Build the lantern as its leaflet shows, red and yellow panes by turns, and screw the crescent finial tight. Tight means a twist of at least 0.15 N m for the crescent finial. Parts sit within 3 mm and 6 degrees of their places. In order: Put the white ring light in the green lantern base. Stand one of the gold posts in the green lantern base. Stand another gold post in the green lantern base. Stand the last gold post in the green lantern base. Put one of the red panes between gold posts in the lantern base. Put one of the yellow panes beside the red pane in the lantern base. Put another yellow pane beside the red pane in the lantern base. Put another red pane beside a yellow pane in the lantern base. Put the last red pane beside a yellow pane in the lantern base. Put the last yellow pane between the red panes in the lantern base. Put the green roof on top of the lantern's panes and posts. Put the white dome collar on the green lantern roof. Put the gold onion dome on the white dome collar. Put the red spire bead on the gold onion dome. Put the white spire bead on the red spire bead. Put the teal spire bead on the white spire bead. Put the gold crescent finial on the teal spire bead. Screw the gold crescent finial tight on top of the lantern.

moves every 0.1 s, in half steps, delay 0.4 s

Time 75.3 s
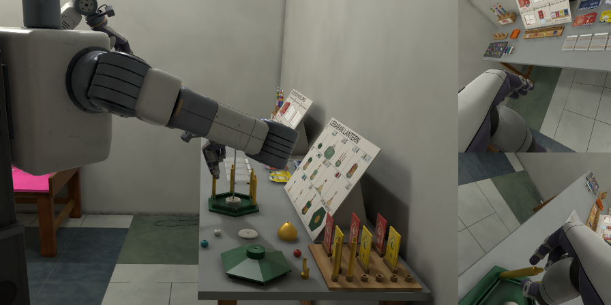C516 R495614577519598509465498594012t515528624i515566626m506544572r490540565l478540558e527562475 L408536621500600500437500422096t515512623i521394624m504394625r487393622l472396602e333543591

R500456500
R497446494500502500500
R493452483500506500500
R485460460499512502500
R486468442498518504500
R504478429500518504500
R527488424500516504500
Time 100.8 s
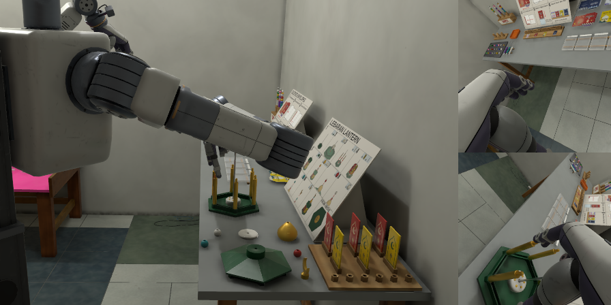C516 R496604560519598507481496598096t515488623i523604625m506606625r490540566l478539560e533562461 L408536621500600500437500422096t515512623i521394624m504394625r487393622l472396602e333544591

R523492483497516496500t500511503i500497501m500496501r500500499l501500499
R527488478497520496500t500508501i500496500m500489500r500500501l501500500e508486486
R527488476497520496500t500511500i500493499m500489500
R528490477497520496500i500493499m500489500r500500501
R528492477496520498500t499509499m500491500
R527490478496522498500t499504500i501492499m500494500
R527488478496522495500t500510500i501489500m500491500
R528488477496520495500t500505500i500488500m500490500
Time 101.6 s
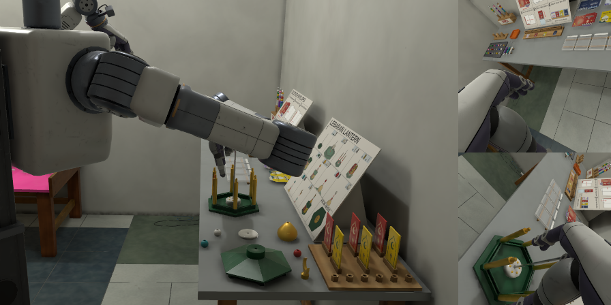C516 R501602556522597503494498600082t516499625i523597627m506596625r490540566l479539560e534560458 L408536621500600500437500422096t515512623i521394624m504394625r487393622l472396602e333543591

R528490477496520495500t500509500i500488500m500490500
R528490477496520498500i500494500m500493500
R527490478496520498500i500499500m500498500r500500499l500500499
R527492478497520496500i500495500m500496500l500500499
R528494477496520495500t500510500i500488500m500489500l500500499
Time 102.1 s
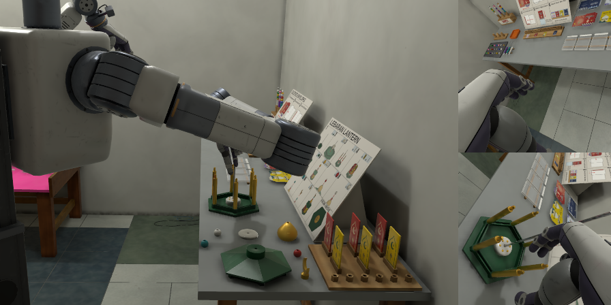C516 R508599549525597496512501599056t515512625i524582626m506583625r490540566l479539560e535559455 L408536621500600500437500422096t515512623i521394624m504394625r487393622l472396602e333543591

R529494475496522495500t500511500i500488500m500488500l500500501
R535494473496524495500t500512500i500494500m500493500r500500501l500500501
R543496466496528495500t500504500i500496500m500495500
R554498459496534495500t500504500i500498500e506486480
R559500454494538494500t500504499i499496499m500497499r500500499l500500499
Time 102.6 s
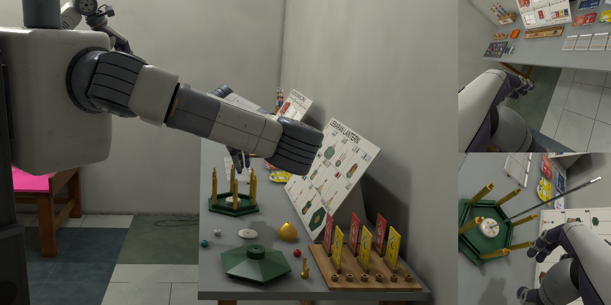C516 R516597543526596489530503595038t515518625i524571626m506573626r490540565l479539559e536557452 L408536621500600500437500422096t515512623i521394624m504394625r487393622l472396602e333543591

R560500455494538494500t500501500i500499500m500499500r500500499
R560502455494538494500t500501500r500499500
R561504453494538494500r500500501
R561504453493538492500l501500501
R562506452493538492500
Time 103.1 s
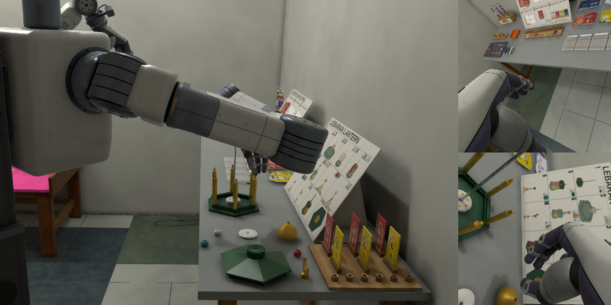C516 R526596535525595479551505586019t515529625i524563626m506563626r490540566l479539560e537555448 L408536621500600500437500422096t515512623i521394624m504394625r487393622l472396602e333544591

R562508452494538494500
R563512450494538494500e501494480
R563516450494538494500e501492485
R563518450495538493500
R564520448495538493500
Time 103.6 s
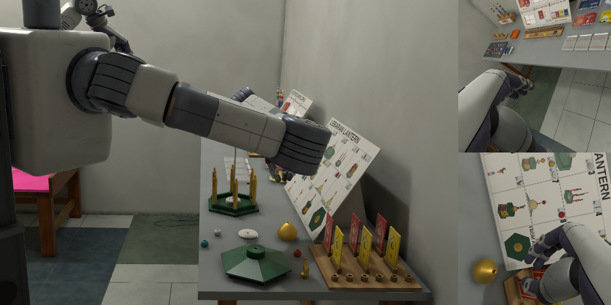C516 R543597521520592465579505561016t515531625i524562626m506563626r490540567l479539560e537554443 L408536621500600500437500422096t515512623i521394624m504394625r487393622l472396602e333544591

R562522447492538494500
R560522451494536494500
R554524454494532494500
R539528466496522495500
R521530482497512496500
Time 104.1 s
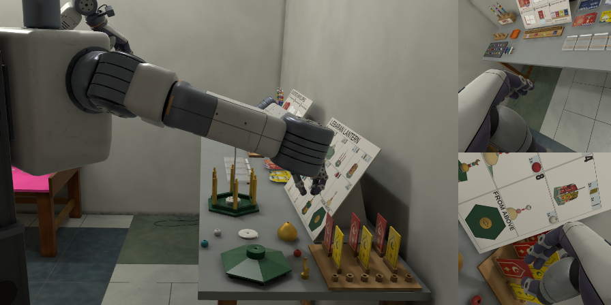C516 R559601508511589456595503530016t515531625i524562626m506563626r490540567l479539560e537554438 L408536621500600500437500422096t515512623i521394624m504394625r487393622l472396602e333543591

R507520495
hold
R500500500500500500500
R500500500
hold
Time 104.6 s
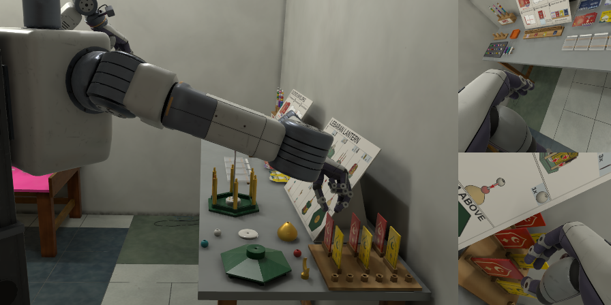C516 R570607498503587450600501507016t515531625i524562626m506563626r490540567l479539560e536556437 L408536621500600500437500422096t515512623i521394624m504394625r487393622l472396602e333543591

R499508502
R498518504
R498528504t500501500i500499500m500499500
R498530504
R500524500
hold
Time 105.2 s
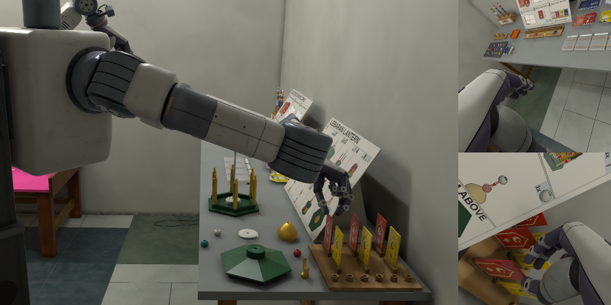C516 R570608497503586450600500506016t515531625i524562626m506563626r490540567l479539560e536556438 L408536621500600500437500422096t515512623i521394624m504394625r487393622l472396602e333543591

R500502500
hold
Rt500505500i500494500m500494500
hold
Rt500505500i500493500m500494500
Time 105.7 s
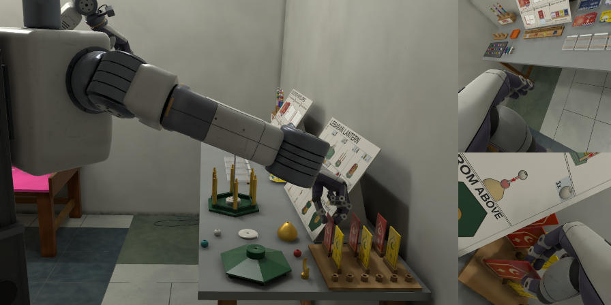C516 R570615498503586450600500506015t515532625i524561626m506562626r490540567l479539560e535559439 L408536621500600500437500422096t515512623i521394624m504394625r487393622l472396602e333543591

Rt500505500i500493500m500494500
Rt500505500m500494500
hold
Rt501507497i498495498m500498498r500500499l500500499
Rt501514494i498493497m499495496r500500497l500500497
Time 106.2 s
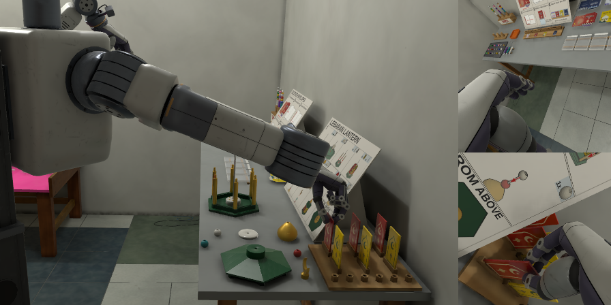C516 R570615498503586450600500506003t515537625i524555626m506556626r490540567l479539560e535559439 L408536621500600500437500422096t515512623i521394624m504394625r487393622l472396602e333543591

Rt502519492i497491496m499493495
Rt502518493r500500497l501500497
Ri497490496r500500497l501501497
R500496500r500500497e503492499
R500482500r500500497l500500498e505484498
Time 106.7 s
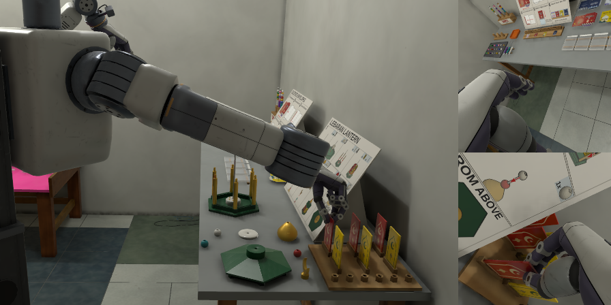C516 R570615498503586450600500506000t515539624i524552626m506553625r490540565l479539558e535559439 L408536621500600500437500422096t515512623i521394624m504394625r487393622l472396602e333543591

R499468502r500500497l500500498
R491464509502498501500
R481464522502492501500r500501497l500501498
R465460540500486500500
R450452559498480499500
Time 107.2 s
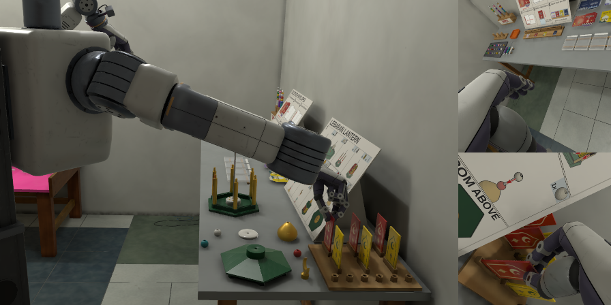C516 R570612498503586450600500506000t515539624i524552626m506552625r490540560l479540554e536557439 L408536621500600500437500422096t515512623i521394624m504394625r487393622l472396602e333543591

R443446569498476499500r499501499l500501499
R440444574500474500500
R438442573500474500500
R440444574499474502500r500501499e499482561
R443452581499474502500e495482568
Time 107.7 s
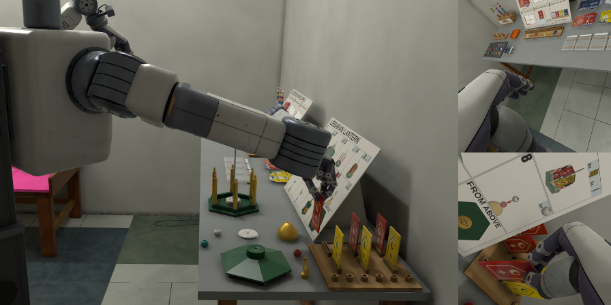C516 R562602507509587451599500517000t515539624i524552626m506552625r491541557l479541552e537555442 L408536621500600500437500422096t515512623i521394624m504394625r487393622l472396602e333543591

R449464591500472500500e490486574
R460482599500472500500e483492577
R471494605500474500500
R475502605500474500500
R477506606500472500500
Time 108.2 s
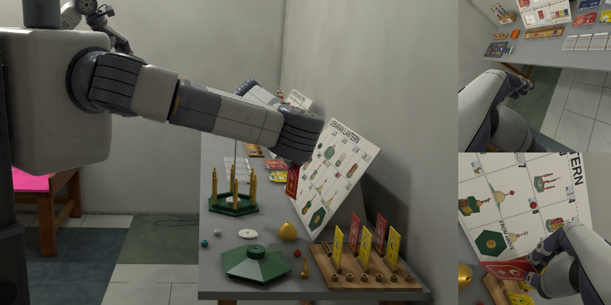C516 R549589525519587454593500537000t515539624i524552626m506552625r490542556l478542551e536552457 L408536621500600500437500422096t515512623i521394624m504394625r487393622l472396602e333543591

R479508607502472501500
R480508609502472501500
R480508609503472499500
R479510607503472499500e461490565
R474514595503474499500e462490559
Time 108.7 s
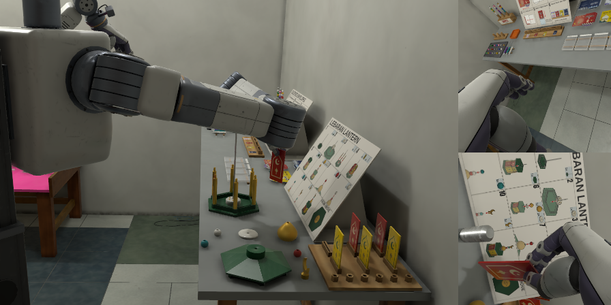C516 R541587554530586459580501560000t515539624i524552626m506552625r490542556l478542551e531551477 L408536621499600500437500422096t515512623i521394624m504394625r487393622l472396602e333543591

R468520580500474500500
R456534556500474500500
R445546534502474501500
R434560512502474501500
R435564499503476499500
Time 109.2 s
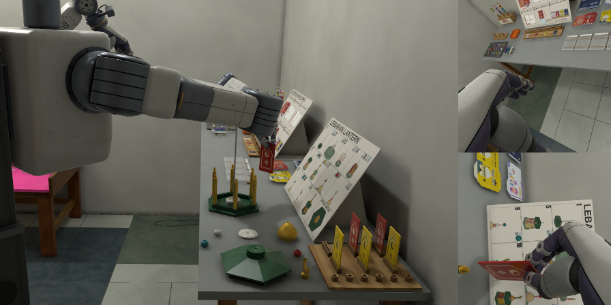C516 R535590581538586468564501577000t515539624i524552626m506552625r490542556l478542551e521549495 L408536621500600500437500422096t515512623i521394624m504394625r487393622l472396602e333543591

R449562493502484501500
R472550494502492501500
R490530497
hold
hold
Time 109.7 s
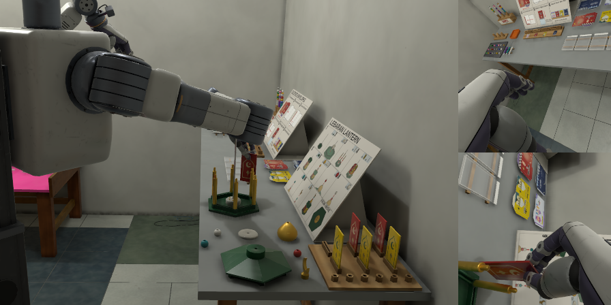C516 R520603587545586477545500589000t515539624i524552626m506552625r490542556l478542551e516555498 L408536621500600500437500422096t515512623i521394624m504394625r487393622l472396602e333543591

hold
R496502491505500498500
R492504482511500497500e515504481
R492508482
R496510491
R497508496
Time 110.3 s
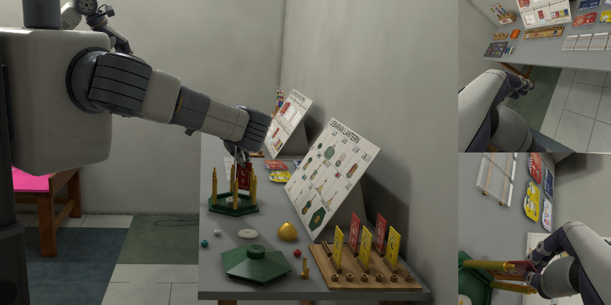C516 R518608586545587478543500590000t515539624i524552626m506552625r490542556l478542551e515559497 L408536621500600500437500422096t515512623i521394624m504394625r487393622l472396602e333543591

R498504499
hold
hold
hold
R500502500
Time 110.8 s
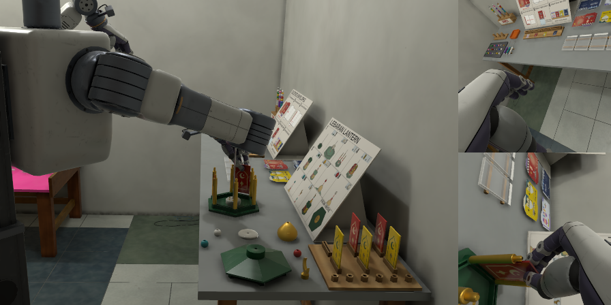C516 R517610584546587483543495590000t515539624i524552626m506552625r490542556l478542551e517561494 L408536621500600500437500422096t515512623i521394624m504394625r487393622l472396602e333543591

R500504500
R500506500
R500506500
R500506500
R500508500
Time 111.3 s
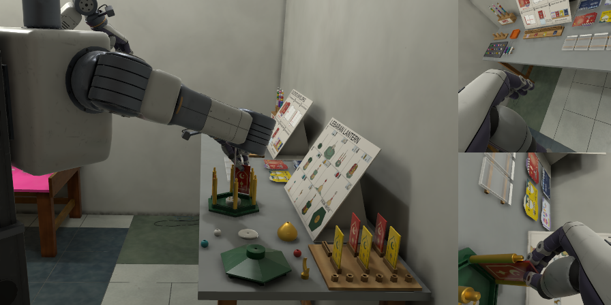C516 R517610584546587483543495590000t515539624i524552626m506552625r490542556l478542551e517561493 L408536621500600500437500422096t515512623i521394624m504394625r487393622l472396602e333543591

R499510502
R500510500
R500510500
R501512498
R500510500
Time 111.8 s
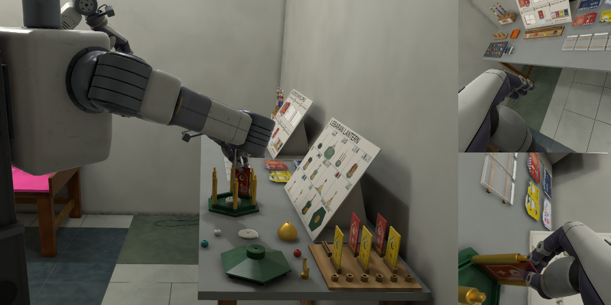C516 R517612584546587483543495590000t515539624i524552626m506552625r490542556l478542551e517561493 L408536621500600500437500422096t515512623i521394624m504394625r487393622l472396602e333543591

hold
hold
hold
Rt501509497i499495498m500497498
Rt501500500i500499500m500499500
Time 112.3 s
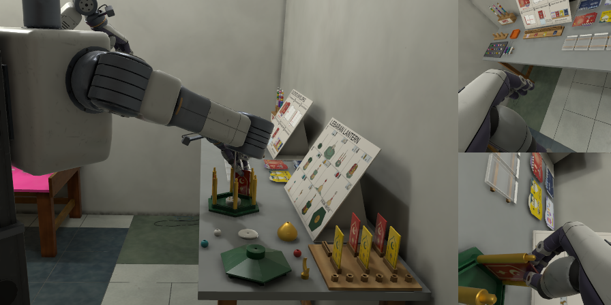C516 R517614584546587483543495590000t515539624i524552626m506552625r490542556l478542551e516563493 L408536621500600500437500422096t515512623i521394624m504394625r487393622l472396602e333543591

Rt500498500i500502500m500502500
Rt500496500i500506501m500504500
R500502500t500494500i500510501m500508500r500499502l500499501
Rt500494500i500509500r500497503l500499504
Rt500498500i500504499m500504500r500499506l500499503
Ri500500499r500499504l501499506
Rr500500503
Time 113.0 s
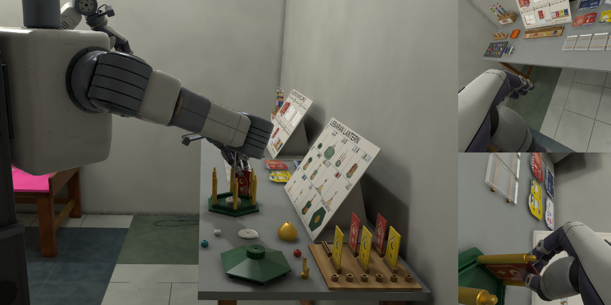C516 R517614584546587483543495590004t515536624i524556626m506556625r490542556l478542551e516563493 L408536621500600500437500422096t515512623i521394624m504394625r487393622l472396602e333543591

Rr500500502
Rr500500502l500500502
Rr500500502
Rr500500502
Rr500500502
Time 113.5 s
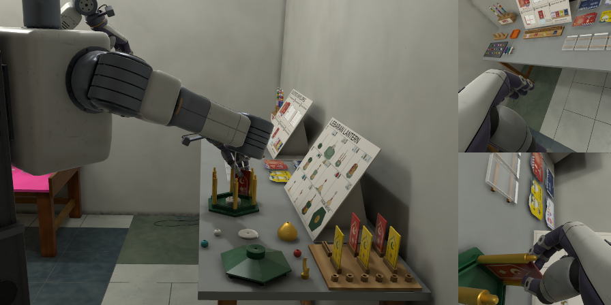C516 R517615584546587483543495590013t515533624i524561626m506561625r490540563l479540558e516563493 L408536621500600500437500422096t515512623i521394624m504394625r487393622l472396602e333543591

hold
R500496500l500499500
R500476500
R500450500
R503422499500510500500
R506406497498520499500t500499500i500501499m500501500e502456522
R506394497496530500500e494446533
R509388496496534500500t500498500m500501500e488440539
